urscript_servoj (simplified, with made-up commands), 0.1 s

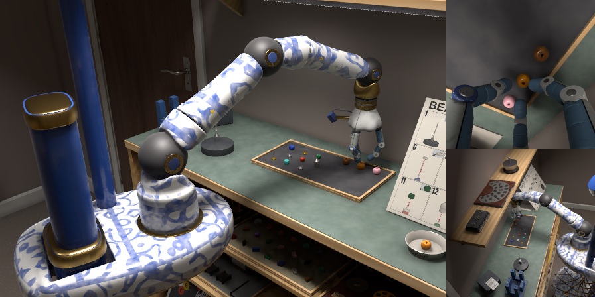R joints -9 52 -13 60 11 69 -24, 658 19 55, 0 0 -100, 94 34 -1, 27, tips 0 -22 147, 18 10 147, -19 11 147. Torso joints 553. Base. Camera -231 -987 694, 37 83 -42, 90 -43 -5
servoj([-0.1492, 0.9115, -0.2354, 1.0546, 0.1949, 1.2004, -0.4111])
rq_move(207)
set_thumb([0.000, -0.022, 0.147])
set_index([0.018, 0.010, 0.147])
set_middle([-0.019, 0.011, 0.147])
set_torso([0.553])
set_base([0.000, 0.000, 0.0000])

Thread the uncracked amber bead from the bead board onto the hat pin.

servoj([-0.1491, 0.9178, -0.2338, 1.0533, 0.1956, 1.1937, -0.4117])
rq_move(205)
set_thumb([0.000, -0.023, 0.147])
set_index([0.019, 0.011, 0.147])
set_middle([-0.020, 0.011, 0.147])
